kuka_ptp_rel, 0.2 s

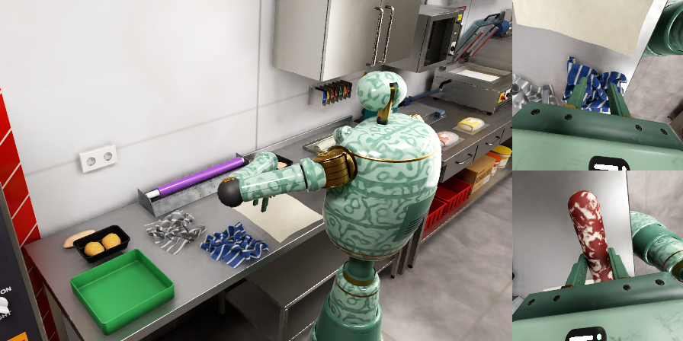R joints 41 58 -57 116 98 -109 -2, 360 -286 125, 0 1 -100, -100 4 1, 37. L joints 67 53 -85 123 95 -101 12, 369 210 160, 12 0 -99, -99 0 -12, 38. Torso joints 549. Base. Camera -668 1193 1105, 64 -59 -48, -67 -74 3

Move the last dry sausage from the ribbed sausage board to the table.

R: PTP_REL {A1 2.05, A2 -5.01, A3 -2.67, A4 -0.41, A5 -0.31, A6 -2.86, A7 5.28}
R: GRIP(34.4)
L: PTP_REL {A1 -0.36, A2 -0.28, A3 -0.16, A4 -0.55, A5 0.07, A6 0.23, A7 -0.30}
